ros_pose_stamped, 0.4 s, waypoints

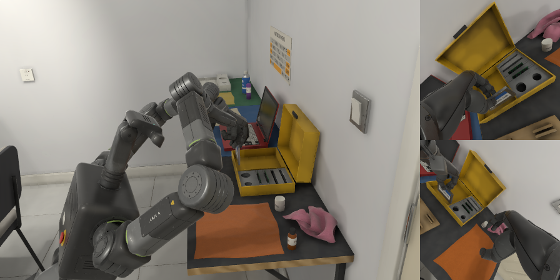R 497 -84 248, 0 0 -100, 100 0 0, 52, tips 15 13 124, 24 80 126, 6 80 125, -10 40 66, -21 39 60. L 645 137 129, -1 -3 -100, -94 34 0, 2, tips 15 -37 124, 24 -55 125, 7 -54 125, -10 -42 56, -22 -41 51. Base. Camera 140 -999 713, 30 86 -41, 94 -35 -5
right_pose: {position: {x: 0.4970, y: -0.0838, z: 0.2480}, orientation: {x: -0.707, y: -0.707, z: 0.002, w: 0.000}}
right_gripper: {position: 0.0520}
right_thumb: {thumb_x: 0.0152, thumb_y: 0.0132, thumb_z: 0.1244}
right_index: {index_x: 0.0239, index_y: 0.0803, index_z: 0.1256}
right_middle: {middle_x: 0.0060, middle_y: 0.0802, middle_z: 0.1253}
right_ring: {ring_x: -0.0097, ring_y: 0.0398, ring_z: 0.0665}
right_little: {little_x: -0.0208, little_y: 0.0390, little_z: 0.0600}
left_pose: {position: {x: 0.6455, y: 0.1369, z: 0.1291}, orientation: {x: 0.576, y: -0.817, z: 0.008, w: 0.012}}
left_gripper: {position: 0.0022}
left_thumb: {thumb_x: 0.0154, thumb_y: -0.0373, thumb_z: 0.1244}
left_index: {index_x: 0.0240, index_y: -0.0548, index_z: 0.1254}
left_middle: {middle_x: 0.0068, middle_y: -0.0542, middle_z: 0.1253}
left_ring: {ring_x: -0.0102, ring_y: -0.0417, ring_z: 0.0564}
left_little: {little_x: -0.0216, little_y: -0.0414, little_z: 0.0514}
base: {forward: 0.0000, left: 0.0000, turn_left: 0.000}

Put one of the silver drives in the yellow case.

right_pose: {position: {x: 0.4967, y: -0.0842, z: 0.2481}, orientation: {x: -0.707, y: -0.707, z: 0.002, w: 0.000}}
right_gripper: {position: 0.0518}
right_thumb: {thumb_x: 0.0153, thumb_y: 0.0129, thumb_z: 0.1245}
right_index: {index_x: 0.0239, index_y: 0.0802, index_z: 0.1256}
right_middle: {middle_x: 0.0060, middle_y: 0.0804, middle_z: 0.1254}
right_ring: {ring_x: -0.0097, ring_y: 0.0397, ring_z: 0.0664}
right_little: {little_x: -0.0206, little_y: 0.0390, little_z: 0.0601}
left_pose: {position: {x: 0.7123, y: 0.0501, z: 0.1291}, orientation: {x: 0.583, y: -0.812, z: 0.018, w: 0.023}}
left_gripper: {position: 0.0000}
left_thumb: {thumb_x: 0.0164, thumb_y: -0.0512, thumb_z: 0.1199}
left_index: {index_x: 0.0220, index_y: -0.0477, index_z: 0.1224}
left_middle: {middle_x: 0.0057, middle_y: -0.0467, middle_z: 0.1217}
left_ring: {ring_x: -0.0103, ring_y: -0.0428, ring_z: 0.0559}
left_little: {little_x: -0.0211, little_y: -0.0410, little_z: 0.0516}
base: {forward: -0.0001, left: -0.0001, turn_left: 0.000}
